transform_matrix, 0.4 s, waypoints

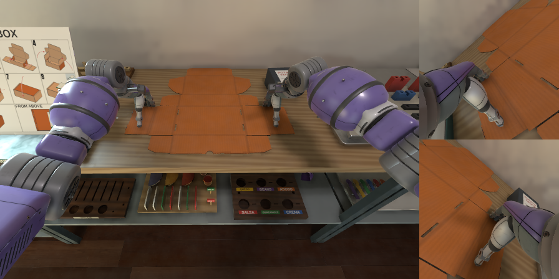R 696 -219 858, -6 0 -100, 100 7 -6, 96, tips 15 -12 123, 21 106 124, 4 108 125, -13 107 122. L 694 229 858, -7 1 -100, -99 13 7, 96, tips 15 12 123, 21 -107 124, 4 -108 125, -13 -107 122. Base. Head 0 48. Camera 169 0 1301, 67 0 -74, 0 -100 0
right matrix: -0.073 0.995 -0.063 0.696 0.997 0.073 -0.005 -0.219 0.000 -0.063 -0.998 0.858; gripper: 0.096; thumb: 0.015 -0.012 0.123; index: 0.021 0.106 0.124; middle: 0.004 0.108 0.125; ring: -0.013 0.107 0.122
left matrix: -0.133 -0.989 -0.065 0.694 -0.991 0.133 0.008 0.229 0.001 0.066 -0.998 0.858; gripper: 0.096; thumb: 0.015 0.012 0.123; index: 0.021 -0.107 0.124; middle: 0.004 -0.108 0.125; ring: -0.013 -0.107 0.122
base: 0.000 0.000 0.000
head: 0.001 0.836

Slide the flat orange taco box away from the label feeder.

right matrix: -0.073 0.994 -0.076 0.620 0.997 0.073 -0.004 -0.220 0.002 -0.076 -0.997 0.856; middle: 0.004 0.105 0.126
left matrix: -0.133 -0.988 -0.075 0.618 -0.991 0.133 0.007 0.229 0.003 0.075 -0.997 0.856; index: 0.021 -0.106 0.124; middle: 0.004 -0.105 0.126
